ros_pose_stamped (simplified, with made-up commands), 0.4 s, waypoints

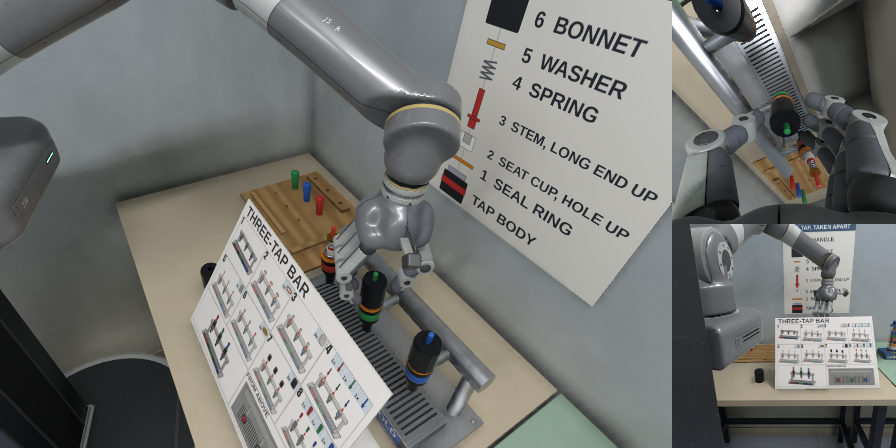R 670 -188 219, -8 1 -100, -98 19 8, 52, tips 0 -39 176, 30 36 178, 0 37 178, -30 36 178. Camera 473 -584 703, 22 73 -65, 97 -24 6
pose: {position: {x: 0.6697, y: -0.1880, z: 0.2189}, orientation: {x: 0.637, y: -0.770, z: -0.027, w: 0.027}}
gripper: {position: 0.0519}
thumb: {thumb_x: 0.0000, thumb_y: -0.0387, thumb_z: 0.1762}
index: {index_x: 0.0303, index_y: 0.0359, index_z: 0.1781}
middle: {middle_x: 0.0000, middle_y: 0.0365, middle_z: 0.1780}
ring: {ring_x: -0.0303, ring_y: 0.0364, ring_z: 0.1779}

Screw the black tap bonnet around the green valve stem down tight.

pose: {position: {x: 0.6689, y: -0.1861, z: 0.2186}, orientation: {x: 0.884, y: -0.466, z: -0.016, w: 0.036}}
gripper: {position: 0.0522}
thumb: {thumb_x: 0.0000, thumb_y: -0.0389, thumb_z: 0.1761}
index: {index_x: 0.0303, index_y: 0.0355, index_z: 0.1781}
middle: {middle_x: 0.0000, middle_y: 0.0370, middle_z: 0.1784}
ring: {ring_x: -0.0303, ring_y: 0.0357, ring_z: 0.1781}
